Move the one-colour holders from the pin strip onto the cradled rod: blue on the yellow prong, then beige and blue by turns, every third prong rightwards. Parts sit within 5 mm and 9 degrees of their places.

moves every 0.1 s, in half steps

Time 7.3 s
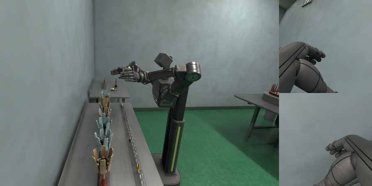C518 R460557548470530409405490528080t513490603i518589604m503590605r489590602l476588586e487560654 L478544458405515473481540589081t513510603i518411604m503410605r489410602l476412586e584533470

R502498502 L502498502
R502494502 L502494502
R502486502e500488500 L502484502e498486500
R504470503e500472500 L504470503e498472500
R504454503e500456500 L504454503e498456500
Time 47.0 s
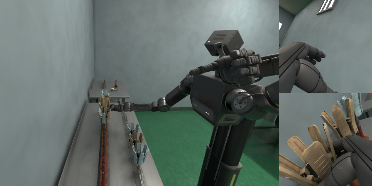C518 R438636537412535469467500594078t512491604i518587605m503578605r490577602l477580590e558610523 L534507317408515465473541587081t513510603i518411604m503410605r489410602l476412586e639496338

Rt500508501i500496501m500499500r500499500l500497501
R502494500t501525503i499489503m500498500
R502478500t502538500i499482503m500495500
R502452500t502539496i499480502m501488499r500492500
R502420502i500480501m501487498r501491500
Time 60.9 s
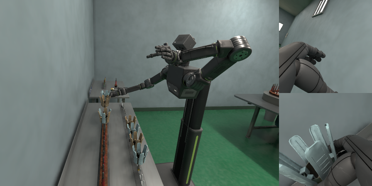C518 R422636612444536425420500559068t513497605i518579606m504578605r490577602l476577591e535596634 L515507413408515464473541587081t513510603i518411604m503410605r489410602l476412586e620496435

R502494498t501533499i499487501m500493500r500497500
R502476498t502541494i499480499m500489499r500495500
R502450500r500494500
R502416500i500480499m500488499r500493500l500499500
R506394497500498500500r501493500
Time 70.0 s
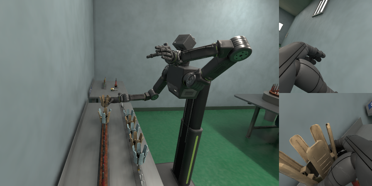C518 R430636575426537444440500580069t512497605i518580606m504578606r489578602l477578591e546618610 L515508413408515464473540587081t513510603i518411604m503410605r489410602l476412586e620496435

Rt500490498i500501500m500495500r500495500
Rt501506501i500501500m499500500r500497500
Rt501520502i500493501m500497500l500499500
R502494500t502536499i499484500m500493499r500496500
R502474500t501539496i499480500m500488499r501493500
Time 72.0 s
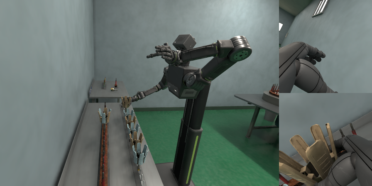C518 R480641586469536412406502533064t512500605i517577606m503577605r489576602l477574592e577599647 L516507413408515464473541587081t513510603i518411604m503410605r489410602l476412586e620496435

R523552505
R508526501500498498500
hold
R502500500
hold
hold
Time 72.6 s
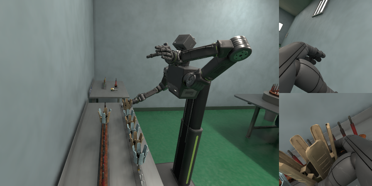C518 R482646586471536411405503532064t512500605i517577606m503577605r489576602l477574592e578601645 L515507413408515464473541587081t513510603i518411604m503410605r489410602l476412586e620496435

hold
R500504498502498502500
R500510498501496504500i500481500
R500520498501496504500t500537495
R502530500
R502544500
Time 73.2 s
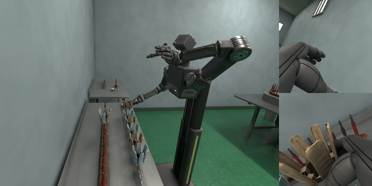C518 R481649586472536411405500530064t512500605i518577606m503577605r489576602l477574592e578603643 L515508413408515464473541587081t513510603i518411604m503410605r489410602l476412586e620496435

R502554500
R502554500
R502546500
R502530498
R502514500
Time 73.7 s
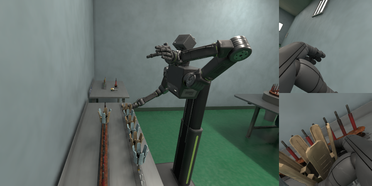C518 R481659586472536411405500530064t512500605i518577606m504577605r489577602l477574592e577609637 L515508413408515464473541587081t513510603i518411604m503410605r489410602l476412586e620496435

Rr500492500
hold
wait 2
R502502500t501527498i500487500m500491499r500494500l500501500
R502504500t500508501i500496501m500497500r500498500
R502504500t500499500i500501500m500501500r500501500
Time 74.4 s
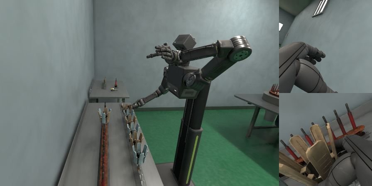C518 R481660586472536411405500530066t512499604i518577606m503577605r489577602l477575592e577609637 L515508413408515464473541587081t513510603i518411604m503410605r489410602l476412586e620496435

Rt500499500i500501500m500502500r500501500l500501500
Rt500499500i500502500m500502500r500502500l500502499
R502498502t500499500i500502500m500502500r500503500l500502499
R506492515t500495500i500504500m500508500r500508500l500507497
R512482530t501490497i500512497m500513498r500514499l499515493
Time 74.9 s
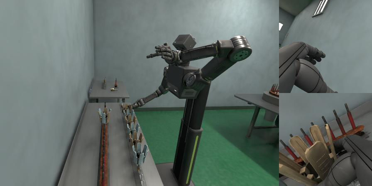C518 R482660587472536411405500530078t512493604i518583606m503584606r489584602l478578591e577609637 L515508413408515464473541587081t513510603i518411604m503410605r489410602l476412586e620496435

R521466555t501489495i500513495m500514496r501514497l498518490
R530450575t500492496m500509497
R545434583500500502500t500496498
R558424579l500502498
R569418570l500502498
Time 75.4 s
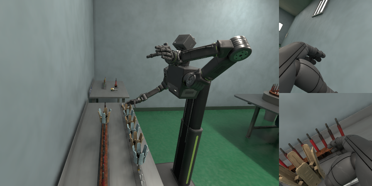C518 R490648602472537411405500530080t513484601i518595601m503595602r490596599l477591584e585598647 L515507413408515464473541587081t513510603i518411604m503410605r489410602l476412586e620496435

R570416562t500499499
R565424554t500500499l500502499
R552438544
R535460527l499502498
hold
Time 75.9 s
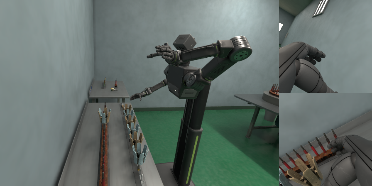C518 R501635612472537411405500530080t513484600i518595601m503595602r490596599l477592582e597582654 L516507413408515464473541587081t513510603i518411604m503410605r489410602l476412586e620496435

hold
hold
hold
hold
hold
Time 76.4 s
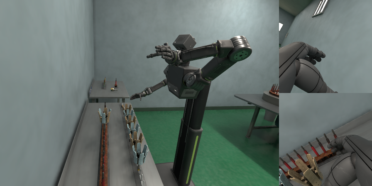C518 R501635612472536411405500530080t513484600i518595601m503595602r490596599l476593581e598582654 L516507413408515464473541587081t513510603i518411604m503410605r489410602l476412586e620496435

hold
R502500498
hold
hold
hold
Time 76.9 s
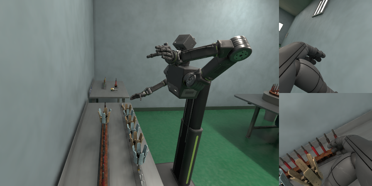C518 R501635612472536411405500530080t513484600i518595601m503595602r490596599l476593581e598582654 L516507413408515464473541587081t513510603i518411604m503410605r489410602l476412586e620496435

done
